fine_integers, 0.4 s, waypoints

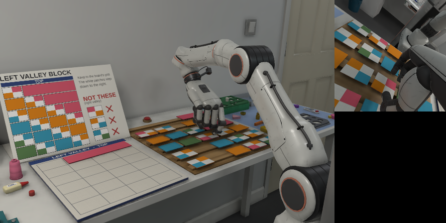R 581 -192 39, 2 0 -100, -100 7 -2, 33, tips 22 28 161, 22 104 162, 9 62 105, -14 57 94, -30 56 84. Base. Camera -243 666 479, 75 -60 -30, -62 -78 2
58102,-19155,3912,-21295,22938,-155,3348,2197,2838,16119,2198,10444,16217,872,6187,10514,-1438,5679,9388,-3026,5551,8443,0,0,0

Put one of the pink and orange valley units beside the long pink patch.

58148,-19048,2192,-21340,22904,-145,3313,2223,2897,16135,2181,10438,16218,873,6167,10446,-1454,5700,9389,-2980,5532,8405,-4,5,-2
